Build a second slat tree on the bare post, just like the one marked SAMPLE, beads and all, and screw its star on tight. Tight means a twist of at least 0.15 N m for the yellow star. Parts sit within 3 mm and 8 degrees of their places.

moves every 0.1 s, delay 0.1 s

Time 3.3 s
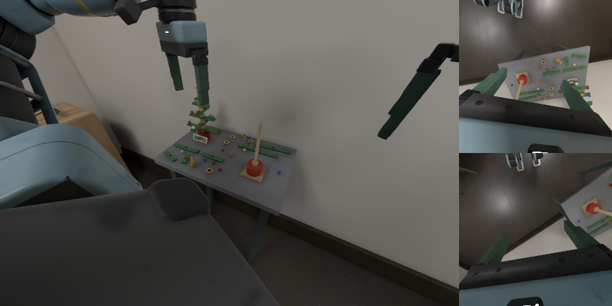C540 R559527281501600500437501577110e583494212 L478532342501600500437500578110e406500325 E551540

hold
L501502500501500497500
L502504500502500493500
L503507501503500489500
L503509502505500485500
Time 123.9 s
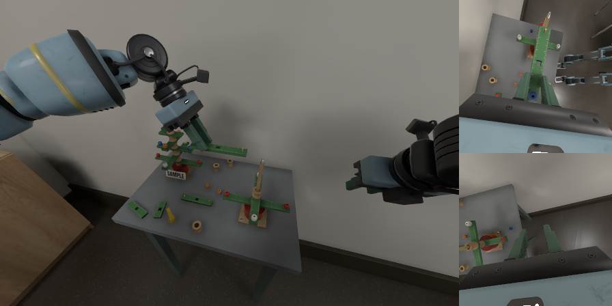C539 R578573312513587547597499476033e639530250 L488557334549587487475500403023e404526290 E500538

L548486487
L544494488
L538502489
L525511492
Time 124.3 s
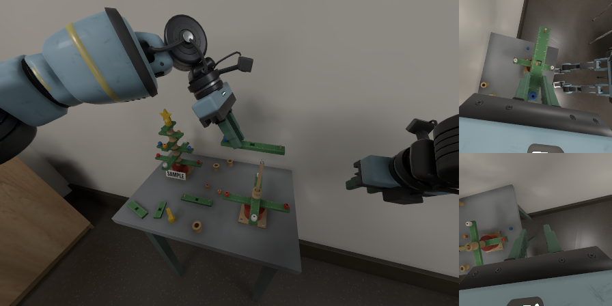C539 R578573312513587547597499476033e639530250 L508553328548587487475500403023e418522294 E500538

L513515496e507503503
L505511498e502500501
hold
hold
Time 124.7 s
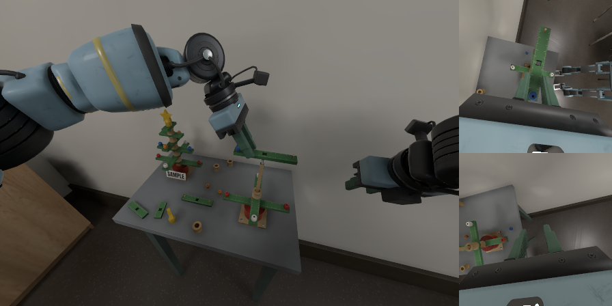C539 R578574312513587548597499476033e639530250 L514558327549586487475500403023e422523295 E500538

hold
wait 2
L499505500
L498510500499500500500
L499512500
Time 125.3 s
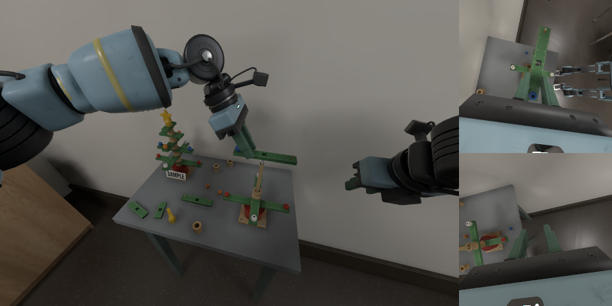C539 R578574312513587547597499476033e639530250 L514559327549586487476500403023e422524295 E500538

L500510500
L500508500
L500507500
L500509500
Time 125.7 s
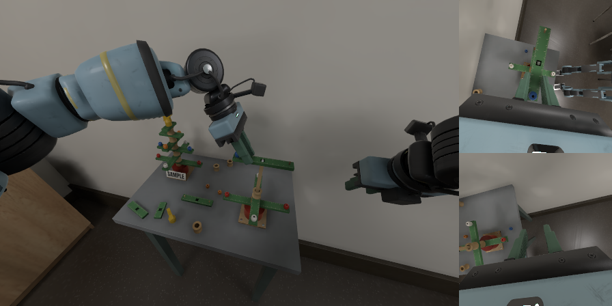C539 R578574312513587547597499476033e639530250 L514564327549586487475499403023e421526296 E500538

L500513500
L500520500
L500526500
L500530500
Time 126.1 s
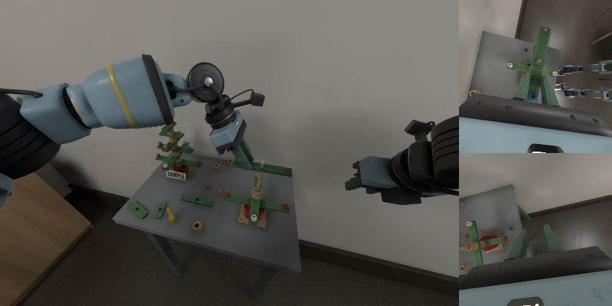C539 R578574312513587547597499476033e639530250 L514570327549586487475499403023e420529296 E500538

L500533500
L500533500
L500530500
L500522500
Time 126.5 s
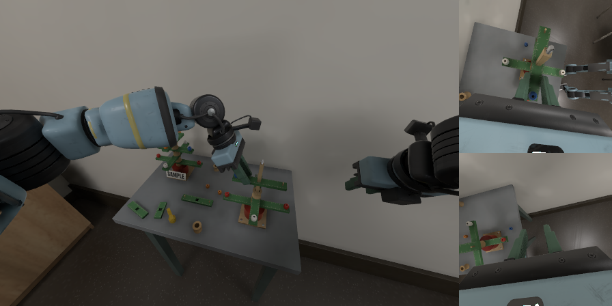C539 R578574312513587547597499476033e639530250 L514584327549586487476499403023e419536297 E500538

L500513500
L500505500
hold
hold
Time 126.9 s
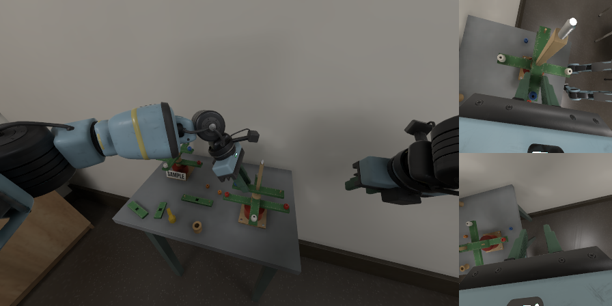C539 R578574312513587547597499476033e639530250 L514591327549586487476499403023e419540298 E500538

L500500500500500500511
hold
hold
hold
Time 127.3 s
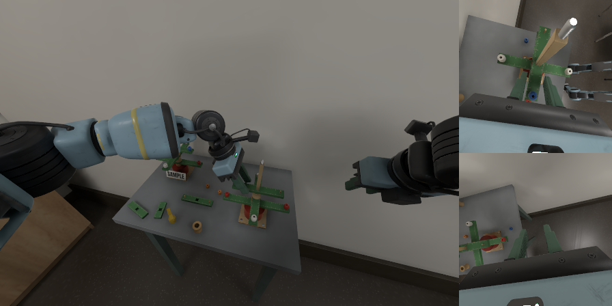C539 R578574312513587547597499476033e639530250 L514591327549586487476499403034e419540298 E500538

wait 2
R495503504500497500500 L496492501
R490506508500492500497 L493483502e496487498
R486509510500488500500 L492474503e493484496
R484512511501484500500 L492471502
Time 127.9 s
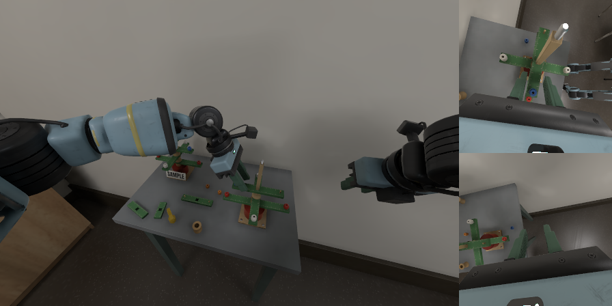C539 R576575314510587548598499482030e639530251 L512587327549586487476499403034e418537297 E500538

R484514511501482500500 L494474502
R485514510500482500497 L496482501
R486515510500483501500 L498491500
R487516508500483501500 L499497500
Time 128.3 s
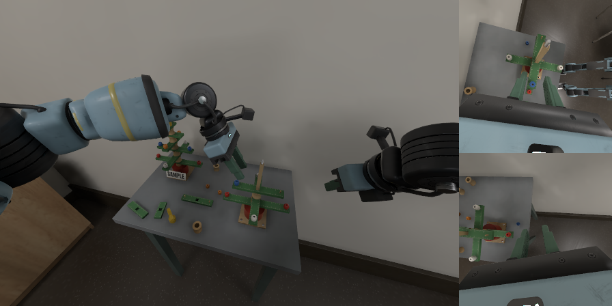C539 R569581319498587549600498508027e638532254 L509576328549586487476499403034e417533296 E500538

R488516507500482500500
R488517507501482500500
R488517507501482501500e500503502
R488517506500482501496
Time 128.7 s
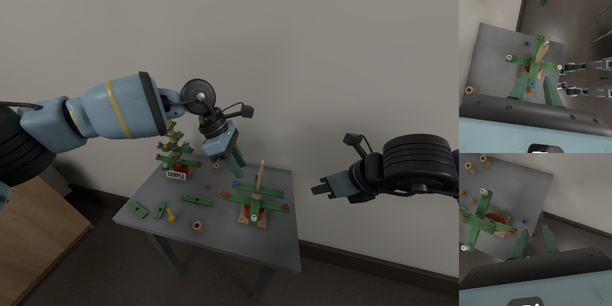C539 R563588322485587547594498534027e637535256 L509575328549586487476499403034e416532296 E500538

R487516506500483500500
R486517506500483500500
R486517507500483501500
R486518508500482501500
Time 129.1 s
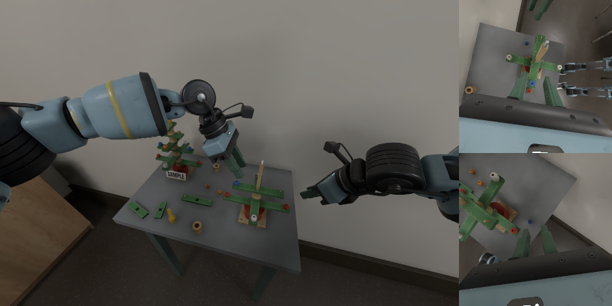C539 R557596325472587540581499558023e636537260 L509576328549586487476499403034e416532296 E500538

R486518507500482500500
R485519507500483500500
R486520507500483501500
R488520505501484501500e491506513
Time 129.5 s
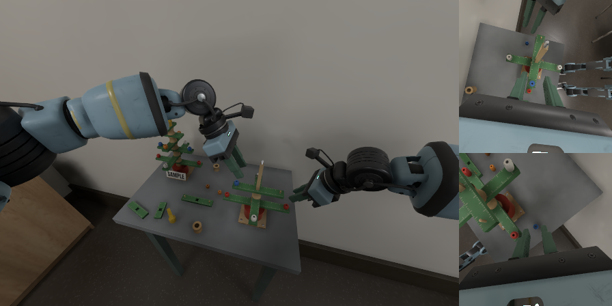C539 R551604329462587531563500578023e632540266 L509575328549586487476499403034e416532296 E500538

R492518503501487500500
R495514502500491500500
R498507501500496500500
hold
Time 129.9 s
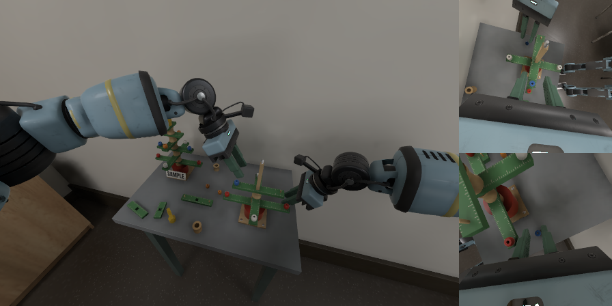C539 R547612330456587523546500589023e629542270 L509575328549586487476499403034e416532296 E500538

hold
hold
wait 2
L500501500
hold
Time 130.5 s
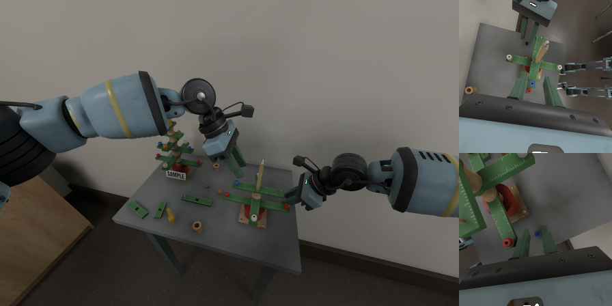C539 R547612330456587523545500589023e628543271 L509575328549586487476499403034e416532296 E500538

hold
hold
R500509500
R500518500
R500520500
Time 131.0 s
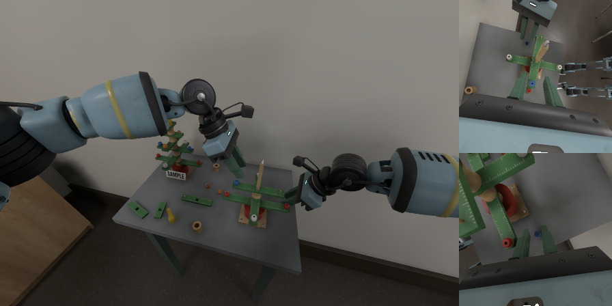C539 R547614330456587523545500589023e628543271 L509575328549586487476499403034e416532296 E500538

R500518500
R500513500
R500508500
hold
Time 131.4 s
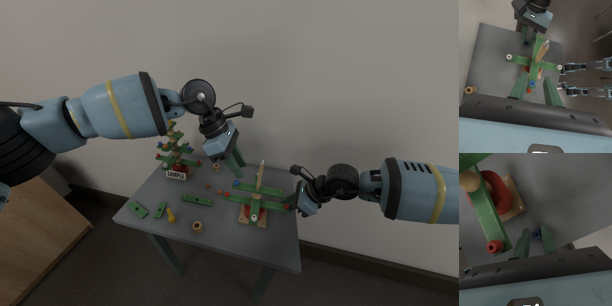C539 R546621330456587523545500589023e627547272 L509575328549586487476499403034e416532296 E500538

hold
R500500500500500500476
hold
hold
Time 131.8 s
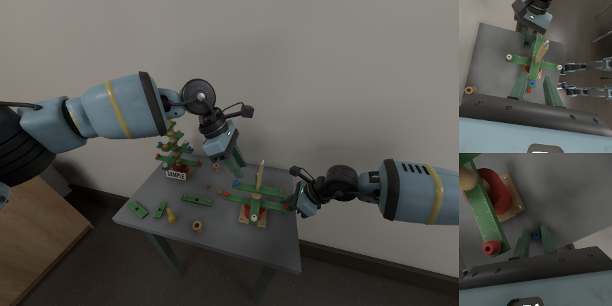C539 R547622330456587523545500589016e627547272 L509575328549586487476499403034e416532296 E500538

hold
hold
hold
R500489501500501500500
R501476502500503500500e502487497
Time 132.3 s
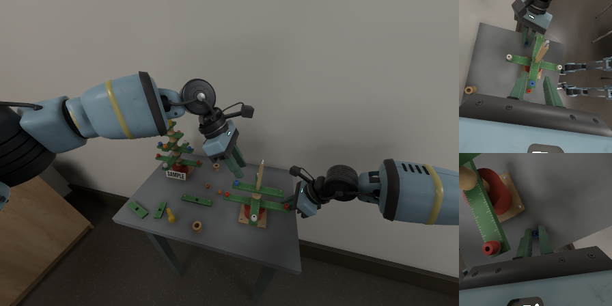C539 R547622330456587523545500589014e627547272 L509575328549586487476499403034e416532296 E500538

R502464507500508500500e503481496
R503458511500513500500e501480497
R504457512499516500500
R504458513500516500500
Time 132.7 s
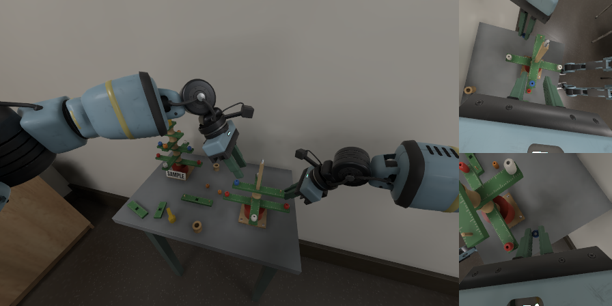C539 R548605334460587529558500581014e628540271 L509575328549586487476499403034e416533296 E500538

R504469505500515500500
R502475497500514500500
R496480487500515500500
R490482480500516500500
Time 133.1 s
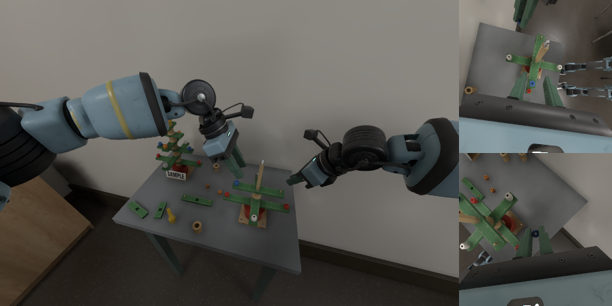C539 R549592335467587538576500565014e629534269 L509576328549586487476499403034e416532296 E500538

R483479478500516499500e490481506
R478476479500516499500e485477511
R478480483500513500500e484481512
R481488488499510501500e484486512
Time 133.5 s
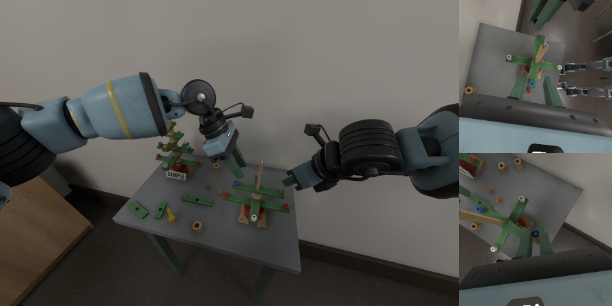C539 R540582324479586546590499544014e624525272 L509576328549586487475499403034e417532296 E500538

R488501492
R493510496
R497509498500500500500 L500500500
R499504499
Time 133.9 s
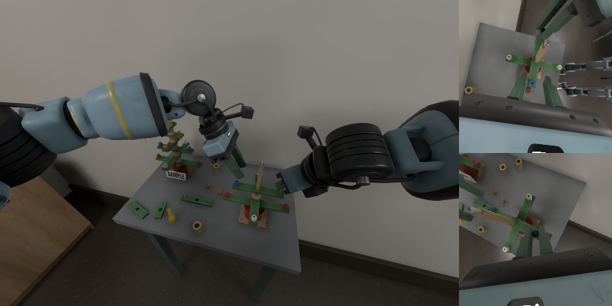C539 R536584322481587546592500540014e621524275 L509576328549586487476499403034e416533296 E500538

hold
R500500500
hold
R500502501
R501505500
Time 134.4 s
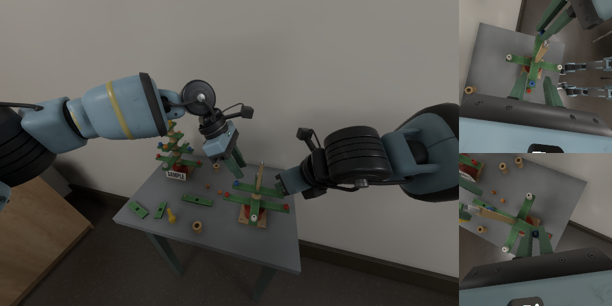C539 R536584322481587546592500539014e620525275 L509576328549586487476499403034e416532296 E500538

R501507500
R500506500
R500507500
R500508500
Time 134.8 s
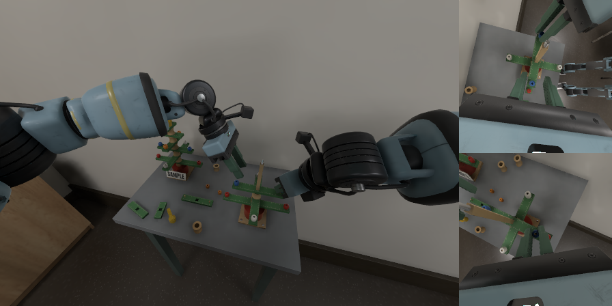C539 R536587322481587546592499539014e620526276 L509576328549586487476499403034e416532296 E500538

R500505500
hold
hold
R500500500500500500512
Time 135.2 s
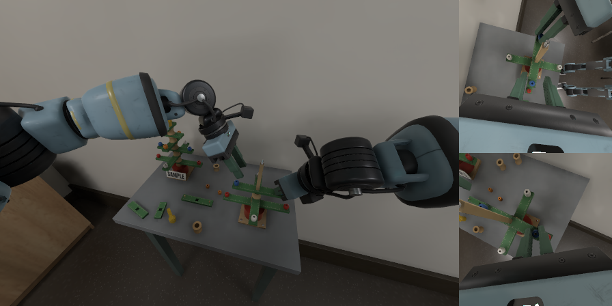C539 R536589322481587546592499539014e620527276 L509576328549586487476499403034e416532296 E500538

hold
hold
hold
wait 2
R504490496
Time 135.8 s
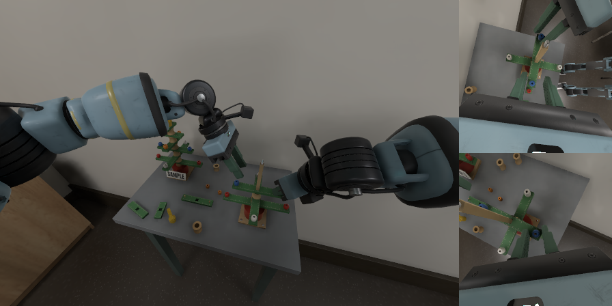C539 R536589322481587546592499539026e620527276 L509576328549586487476499403034e416532296 E500538

R511480493
R524477493e520493475
R536480494e526497466
R543482495
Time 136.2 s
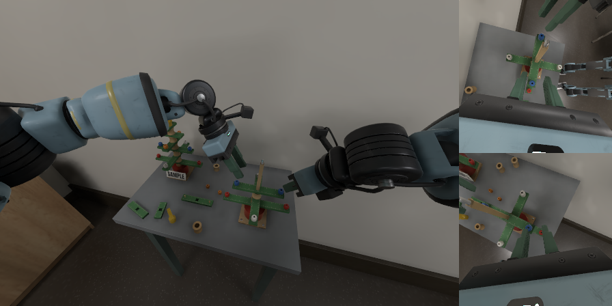C539 R544581320481587546592499539026e626525270 L509576328549586487476499403034e416532296 E500538

R544483497
R536487498
R525492498
R512495500
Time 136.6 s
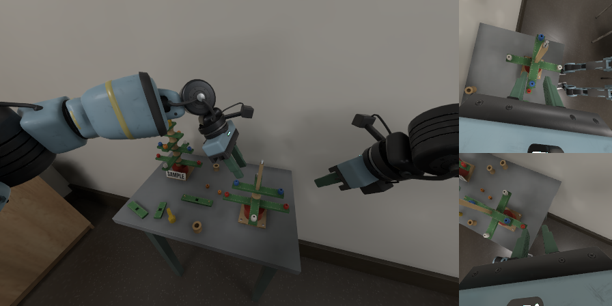C539 R561574318480587546592500540026e637529254 L509575328549586487476499403034e416532296 E500538

L500501501500499500500
R500500500 L500503506500496499500
L499506511500492499503
L499510518500488498500
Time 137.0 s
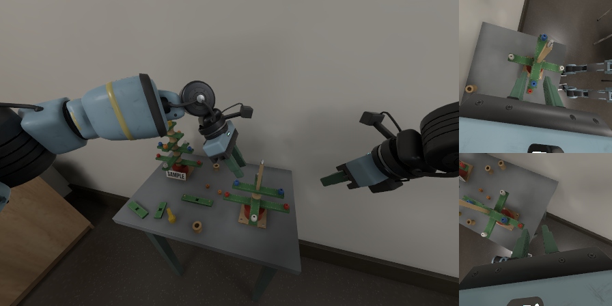C539 R563573318481587546592500540026e639530251 L509577331550586490482499402037e416533296 E500538

L499513525500484497500
L498514528500483497500
L498514528500483497500
L498514527500483496500
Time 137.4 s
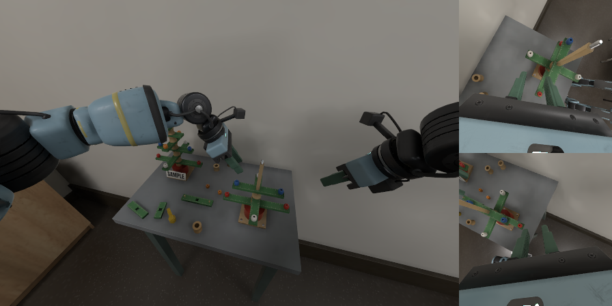C539 R563573318481587546592500540026e639530251 L508582341554584501503499400037e415535296 E500538

L498514526501483497503e500501500
L498513525501482497500
L498511525502482497500
L498512525502483497500
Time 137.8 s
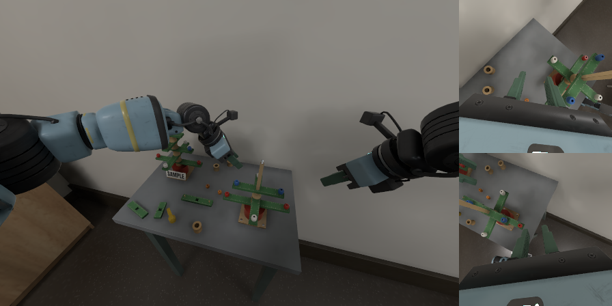C539 R563573318481587546592500540026e639530251 L507588352556581517530499405040e416537297 E500538

L498512525502483497500
L497513524502483497500
L497512524502483497503
L497512525502483498500
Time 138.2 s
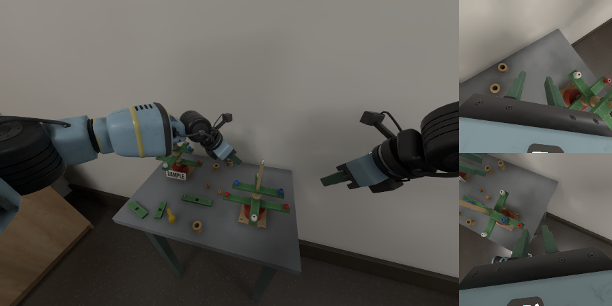C539 R563573318481587546592500540026e639530251 L506593363553578533554499416041e418538297 E500538

L497513525502483498500
L496513526502482498500
L496514526503482498500
L496514526503483498500e521500503
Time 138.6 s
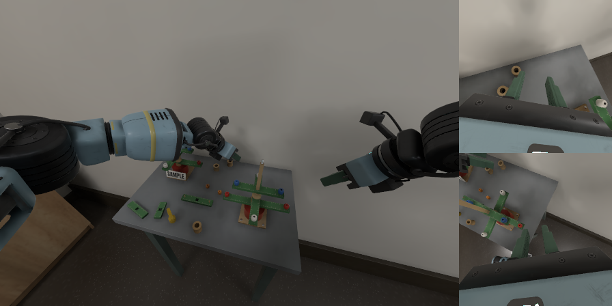C539 R563573318481587546592500540026e639530251 L504599375544575549574499433043e423538298 E500538

L496516526503483498500e523504503
L496517526503483499500
L495520523502484499500
L496517517502488499500
